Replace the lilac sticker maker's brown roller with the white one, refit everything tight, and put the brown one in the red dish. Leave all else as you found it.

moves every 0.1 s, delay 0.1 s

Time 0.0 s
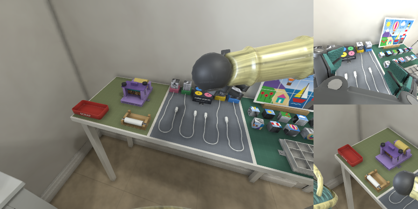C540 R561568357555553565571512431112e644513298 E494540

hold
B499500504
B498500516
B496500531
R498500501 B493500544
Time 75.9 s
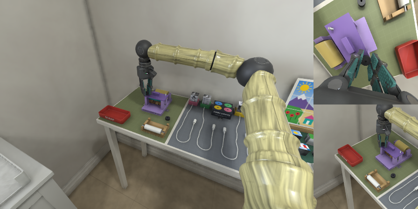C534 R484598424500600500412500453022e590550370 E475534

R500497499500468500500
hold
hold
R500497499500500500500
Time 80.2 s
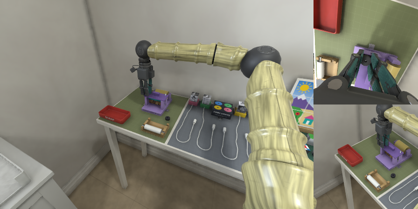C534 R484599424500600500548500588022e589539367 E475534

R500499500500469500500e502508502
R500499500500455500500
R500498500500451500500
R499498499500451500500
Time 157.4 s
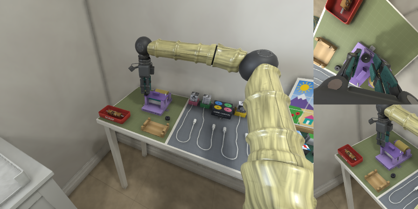C534 R484595424500600500501500600035e590543368 E475534

R499501500500449500500
R499500500500449500500
R500499499500449500500
R500499499500449500500
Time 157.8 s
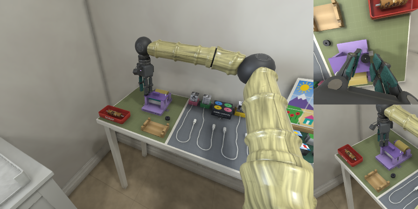C534 R484595424500600500431500572035e590546369 E475534

R500500500500449500500
R499500500501449500500e500510503
R499500500501449500500
R500500499500448500500
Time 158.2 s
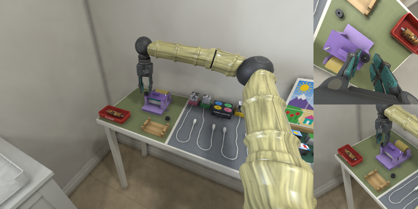C534 R484595424500600500400500503035e590549370 E475534

R500499499500449500500
R499499499500450500500
R499502500500457499500
R500508500500474499500
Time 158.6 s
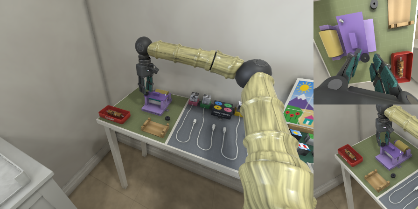C534 R484595424500600500427500432035e590552371 E475534

R500511500500490500500
R500509500
R499505499
hold
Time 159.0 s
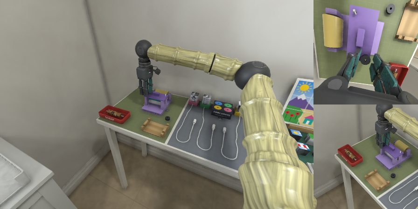C534 R484598424500600500445500416035e590553371 E475534

hold
hold
R500500500500500500465
hold
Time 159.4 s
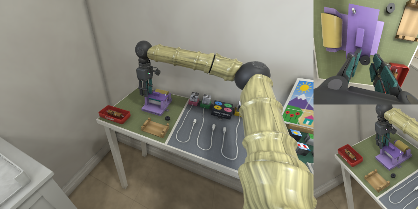C534 R484599424500600500445500416035e590554371 E475534

hold
hold
R499499498500508500500
R498499498500528500500e500500500
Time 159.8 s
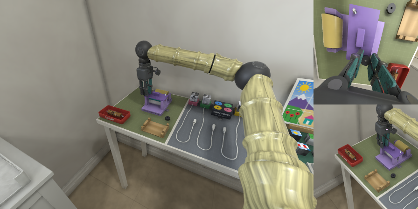C534 R484599424500600500444500417023e590554371 E475534

R498499498500545500500
R498499498500551500500
R498500498500551500500
R498499498500552500500e499495499
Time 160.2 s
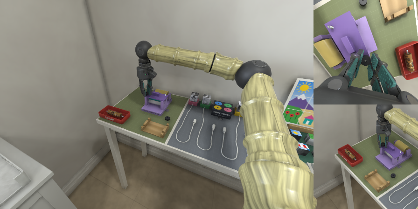C534 R484599424500600500405500468023e590552371 E475534

R498499498500552500500
R498499498500552500500
R498499498500552500500e499495499
R498499499500552500500
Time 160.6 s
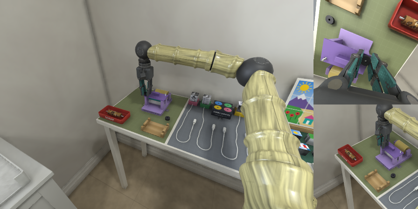C534 R484599424500600500410500544023e590549370 E475534

R498499499500553501500
R498499499500553501500
R498499499500552500500e499495499
R499499499500552500500
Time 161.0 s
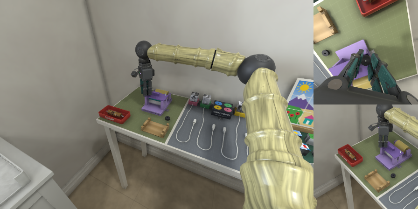C534 R484599424500600500468500595023e590547369 E475534

R499499499500552501500
R499499499500552500500
R499499499500551500500e500494498
R498499499500551500500
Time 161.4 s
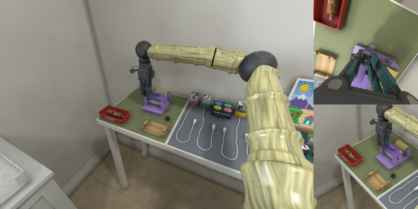C534 R484599424500600500545500589023e590544369 E475534

R499499499500552500500
R499499499501552500500
R499499499501551500500e500494498
R499499499500551500500
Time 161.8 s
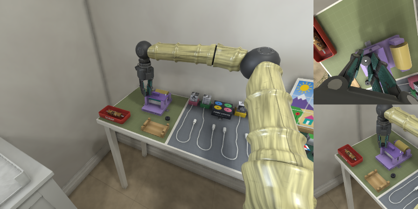C534 R484599424500600500595500531023e589540368 E475534

R499499499500552500500
R499499499500552500500
R499499499500551500500
R499499499500551500500e499493497
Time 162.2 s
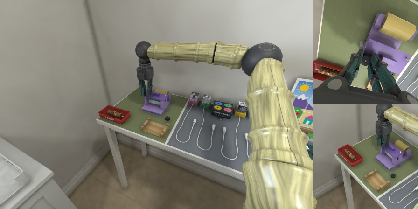C534 R484600424500600500585500447023e588535366 E475534

R499499499500552500500
R499499499500551500500
R499499499500551500500
R499499499500552500500e498491497
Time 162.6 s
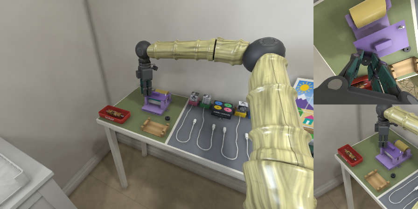C534 R484599424500600500532500405023e588532365 E475534

R499499499500544500500
R499499499501523500500
hold
R499499499500501500500
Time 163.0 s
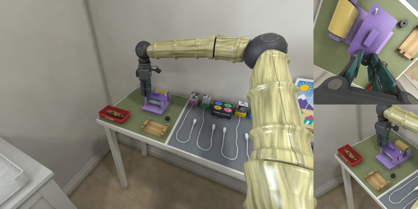C534 R484600424500600500482500402023e587529364 E475534

hold
hold
R499499499500499500512
hold
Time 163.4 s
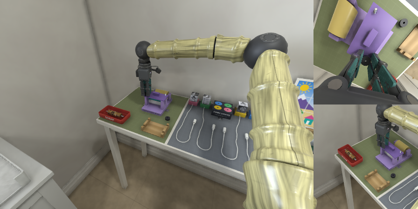C534 R484600424500600500481500402023e587529364 E475534

hold
hold
R501497500500499500500
R500489500500497500500
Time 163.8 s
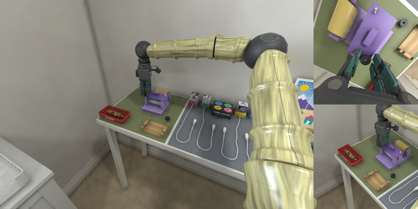C534 R484599424500600500482500402035e587529364 E475534

R500484500500489500500
R499489499500470500500
R500497500500454500500
R500501501500449500500
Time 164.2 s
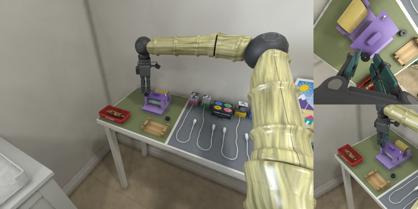C534 R484595424500600500514500401035e587529364 E475534

R499501500500449500500e503514505
R499500499500448500500
R500500499500448500500
R500499499500448500500
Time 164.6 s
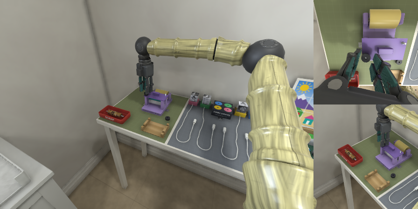C534 R484595424500600500580500440035e588534366 E475534

R499499499500449500500
R499500500500448500500e501511504
R500501500500448500500
R500500500500448500500
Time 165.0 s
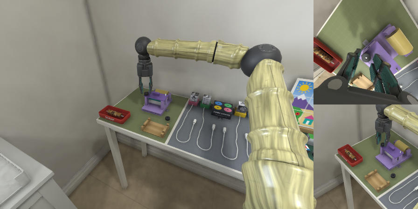C534 R484595424500600500599500515035e589538367 E475534

R499499499500449500500
R499499499500449500500
R500500500500448500500e502511503
R500500500500448500500
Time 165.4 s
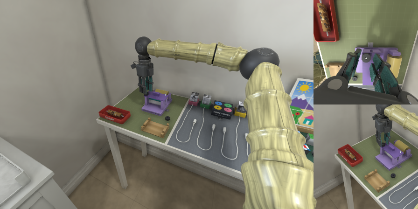C534 R484595424500600500560500580035e589541368 E475534

R499500499500448500500
R499500499500449500500
R499500499500448500500
R500500500500448500500
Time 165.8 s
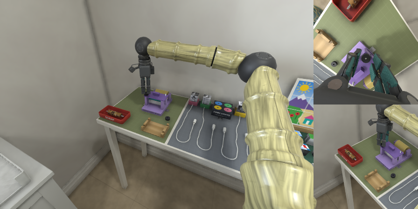C534 R484595424500600500485500599035e590545369 E475534

R500500500500449500500e501509502
R500499499500449500500
R500502500500456500500
R499508500500474500500
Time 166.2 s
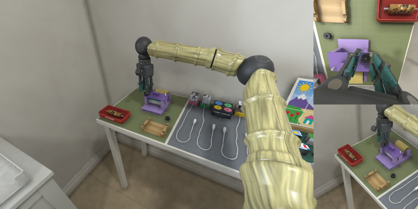C534 R484595424500600500420500560035e590548370 E475534

R499512499500490500500
R500510500500498500500
R500505500
hold
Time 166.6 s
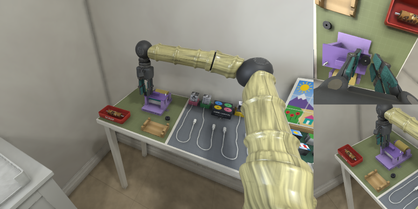C534 R484599424500600500412500547035e590550370 E475534

hold
hold
R500499499500500500465
hold
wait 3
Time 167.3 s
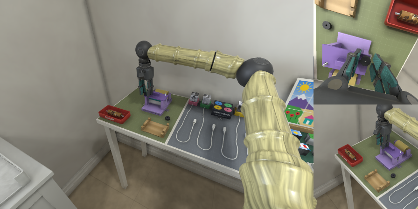C534 R484599424500600500412500547035e590550370 E475534

hold
hold
hold
R499500499500508500500
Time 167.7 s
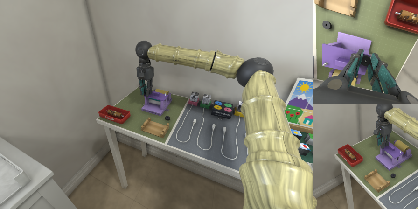C534 R484599424500600500412500547023e590550370 E475534

R498500499500528500500e499498500
R498500499500544500500
R498500499500551500500
R498500499500552500500e499495499
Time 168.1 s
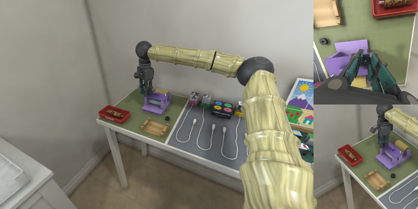C534 R484599424500600500442500582023e590549370 E475534

R498500499500552500500
R498500499500552500500
R498500499500552500500e498494499
R498500499500551500500
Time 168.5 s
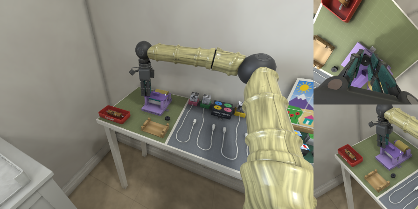C534 R484599424500600500517500599023e590546369 E475534

R498500499500544500500
R498499499500535500500
R499499499500531500500
R499499499500530501500e501498499
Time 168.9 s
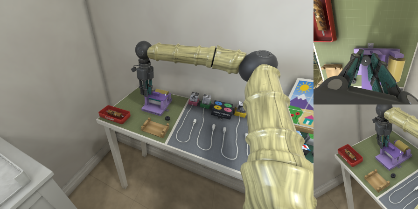C534 R484599424500600500571500571023e590543368 E475534

R499499499500530500500
R499499499500530500500
R499499499500530500500
R499499499500530500500
